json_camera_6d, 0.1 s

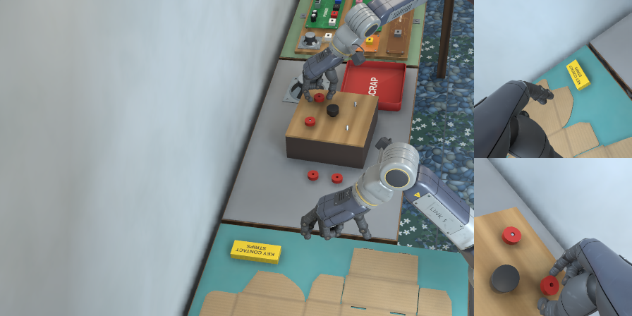R 217 -162 1911, 10 73 68, -99 12 2, 20, tips 15 22 125, 15 71 126, 6 43 74, -10 40 65, -21 39 59. L 204 152 1475, 10 73 67, 98 4 -19, 96, tips 15 12 123, 23 -106 124, 6 -106 125, -10 -40 66, -21 -39 60. Base. Camera 1288, -10 -73 -67
{"right": {"position": [0.217, -0.162, 1.911], "rotation": [0.062, 0.677, -0.734, -0.993, 0.117, 0.025], "gripper": 0.020, "thumb": [0.015, 0.022, 0.125], "index": [0.015, 0.071, 0.126], "middle": [0.006, 0.043, 0.074], "ring": [-0.010, 0.040, 0.065], "little": [-0.021, 0.039, 0.059]}, "left": {"position": [0.204, 0.152, 1.475], "rotation": [0.168, -0.680, 0.713, 0.980, 0.041, -0.192], "gripper": 0.096, "thumb": [0.015, 0.012, 0.123], "index": [0.023, -0.106, 0.124], "middle": [0.006, -0.106, 0.125], "ring": [-0.010, -0.040, 0.066], "little": [-0.021, -0.039, 0.060]}, "base": [0.000, 0.000, 0.000]}

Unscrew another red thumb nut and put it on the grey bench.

{"right": {"position": [0.216, -0.162, 1.911], "rotation": [-0.316, 0.665, -0.677, -0.943, -0.142, 0.300], "gripper": 0.021, "thumb": [0.015, 0.021, 0.125], "index": [0.015, 0.071, 0.125], "middle": [0.006, 0.043, 0.075], "ring": [-0.010, 0.040, 0.065], "little": [-0.021, 0.040, 0.059]}, "left": {"position": [0.204, 0.152, 1.475], "rotation": [0.168, -0.681, 0.712, 0.980, 0.041, -0.193], "gripper": 0.096, "thumb": [0.015, 0.012, 0.123], "index": [0.023, -0.106, 0.124], "middle": [0.006, -0.106, 0.125], "ring": [-0.010, -0.040, 0.067], "little": [-0.022, -0.039, 0.060]}, "base": [0.000, 0.000, 0.000]}
